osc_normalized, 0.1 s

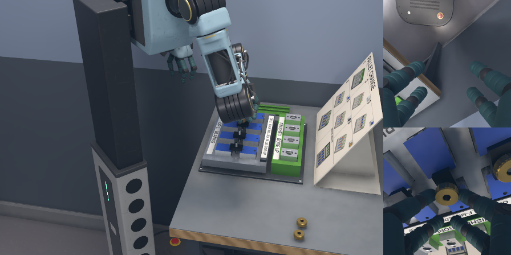R 310 -129 55, 10 -27 -96, 94 33 0, 22, tips 18 -19 131, 19 19 130, -19 11 128, -19 -11 128. L 242 182 104, 0 0 -100, -8 100 0, 52, tips 19 34 131, 19 -34 131, -19 -34 131, -19 34 131. Base. Camera -548 -1219 922, 42 72 -55, 85 -52 -3

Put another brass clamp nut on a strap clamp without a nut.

[-0.022, 0.004, -0.001, 0.000, 0.001, -0.340, 0.88, 0.000, 0.000, 0.000, 0.000, 0.000, 0.000, 0.000, 0.000, 0.000, 0.000, 0.000, 0.000, 0.000, 0.002, 0.000, 0.000, 0.000, 0.000, 0.08, 0.000, 0.000, 0.000, 0.000, 0.000, 0.000, 0.000, 0.000, 0.000, 0.000, 0.000, 0.000, 0.000, 0.000, 0.000]
